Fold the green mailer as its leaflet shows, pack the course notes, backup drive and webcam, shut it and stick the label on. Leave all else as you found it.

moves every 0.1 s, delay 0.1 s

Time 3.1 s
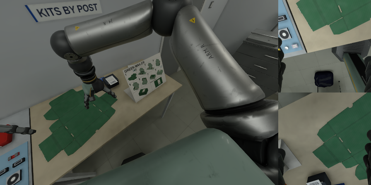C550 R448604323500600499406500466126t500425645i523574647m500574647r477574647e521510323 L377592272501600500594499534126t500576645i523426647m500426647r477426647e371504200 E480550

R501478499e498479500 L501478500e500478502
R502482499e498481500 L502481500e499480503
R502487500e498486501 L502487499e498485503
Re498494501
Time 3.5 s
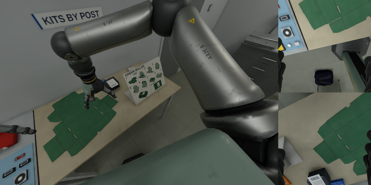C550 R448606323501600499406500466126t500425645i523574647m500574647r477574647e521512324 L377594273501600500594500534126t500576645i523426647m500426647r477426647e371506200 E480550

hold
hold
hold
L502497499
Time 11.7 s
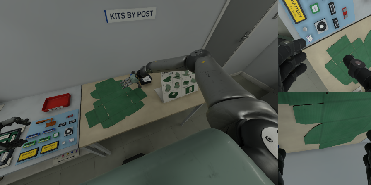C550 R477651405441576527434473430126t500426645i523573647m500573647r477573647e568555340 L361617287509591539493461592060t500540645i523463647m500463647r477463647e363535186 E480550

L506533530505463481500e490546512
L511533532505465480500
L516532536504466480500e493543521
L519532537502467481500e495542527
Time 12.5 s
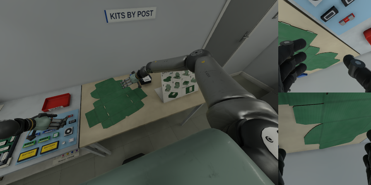C550 R477651405441576527434473430126t500426645i523573647m500573647r477573647e568555339 L375646320510581558404492527060t500540645i523463647m500463647r477463647e359567207 E480550

L528516536500477486500e502515540
R501499499 L527513535501478487500e504513540
L526510532501479489500e505510538
L523507528501481490500e506506536
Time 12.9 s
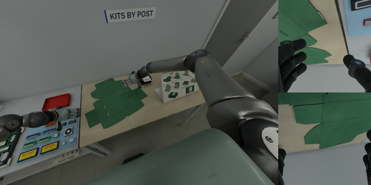C550 R477651405441576527434473430126t500426645i523573647m500573647r477573647e568555339 L384652334507579561401510498060t500540645i523463647m500463647r477463647e360572223 E480550

L520504525501484492500e506502534
L518503523502486493500e507500533
L515501520502488494500e506499527
L512500516502489496500e506498524
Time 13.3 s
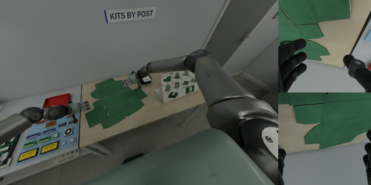C550 R477651404441576527434473430126t500426645i523573647m500573647r477573647e568555339 L393654345502578563406522475060t500540645i523463647m500463647r477463647e363572236 E480550

L509500512502491497500e505497520
L507499510502494498500e505498516
L505498507501496498500e504499512
L503498503500497499500e503499509
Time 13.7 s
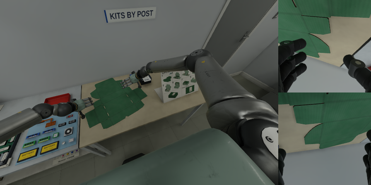C550 R477651405441576527434473430126t500426645i523573647m500573647r477573647e568555339 L396655351498576565410527465060t500540645i523463647m500463647r477463647e364571242 E480550

hold
hold
hold
hold
hold
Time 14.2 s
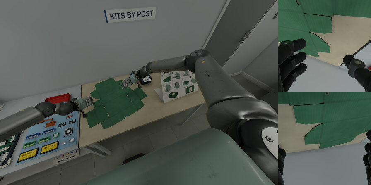C550 R477651405441576527434473430126t500426645i523573647m500573647r477573647e568555339 L396654352497576564411527463060t500540645i523463647m500463647r477463647e365571243 E480550

L500499499
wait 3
R503518500 L501516500
R507537501 L503534501501501500500
R508547502 L504542502
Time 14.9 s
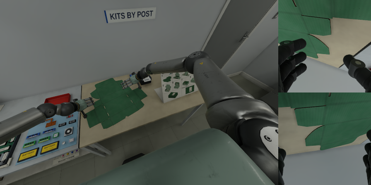C550 R478659405441576526434473430126t500426645i523573647m500573647r477573647e566561339 L396662352497576565411527464060t500540645i523463647m500463647r477463647e366574244 E480550

R507542503500501501500 L503538503
R505529501 L502527501
R502516499 L502516498
R500510498 L502510498
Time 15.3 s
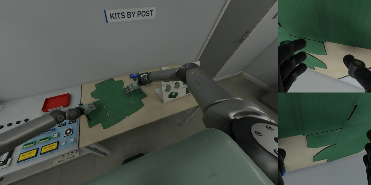C550 R480674405440576527433472431126t500426645i523573647m500573647r477573647e562571337 L397675353497576565411527464060t500540645i523463647m500463647r477463647e369581246 E480550

R501509498 L500509499e504503506
R501505499 L500506499500500499500
L501505499
hold
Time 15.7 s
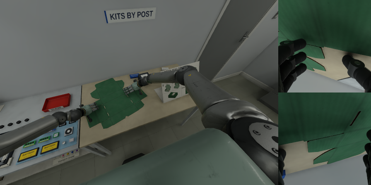C550 R480675406441576527433473431126t500426645i523573647m500573647r477573647e560573338 L396676354497575566411528464058t500538644i523463647m500463647r477463647e370582248 E480550

Lt500502501
R502502497t500499500 L503504498t500503501
R508501487497501500500 L506502491499501498500
R514500475495502499500e519487501 L510500483498502497500t500504501
